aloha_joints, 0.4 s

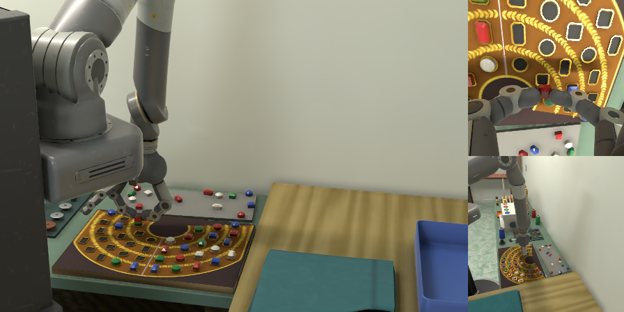R joints -25 57 10 118 -19 7 -81, 390 264 65, -6 9 -99, -59 80 11, 10, tips 0 -19 158, 30 118 162, 0 14 160, -30 117 162. Torso joints 898. Base. Camera -590 -1088 892, 64 67 -37, 73 -68 2
[-0.445, 0.990, 0.167, 2.061, -0.324, 0.130, -1.416, 0.07, 0.000, -0.019, 0.158, 0.030, 0.118, 0.162, 0.000, 0.014, 0.160, -0.030, 0.117, 0.162, 0.898, 0.000, 0.000, 0.000]

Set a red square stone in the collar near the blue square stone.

[-0.448, 1.003, 0.163, 2.052, -0.324, 0.124, -1.413, 0.04, 0.000, -0.018, 0.158, 0.030, 0.119, 0.162, 0.000, 0.013, 0.159, -0.030, 0.117, 0.162, 0.898, 0.000, 0.000, 0.000]
